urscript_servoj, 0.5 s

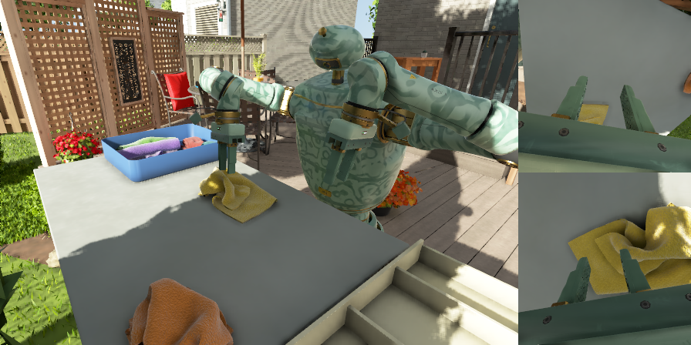R joints 127 20 -96 92 -107 97 48, 567 -29 923, 13 12 -98, -9 -99 -14, 40. L joints 124 65 -78 120 146 -120 14, 482 269 977, 17 -13 -98, 98 10 16, 45. Torso joints 152. Base. Camera 975 620 1232, -58 -72 -39, -78 62 1
servoj([2.2138, 0.3428, -1.6736, 1.6096, -1.8688, 1.6892, 0.8422]) # right
rq_move(162) # right
servoj([2.1705, 1.1350, -1.3594, 2.0892, 2.5540, -2.1010, 0.2476]) # left
rq_move(151) # left
set_torso([0.152])
set_base([0.000, 0.000, 0.0000])

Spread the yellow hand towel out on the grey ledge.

servoj([2.1811, 0.1268, -1.7165, 1.3652, -1.8723, 1.7736, 1.0298]) # right
servoj([2.1701, 1.1353, -1.3588, 2.0891, 2.5543, -2.1003, 0.2467]) # left
set_base([0.000, 0.000, -0.0001])
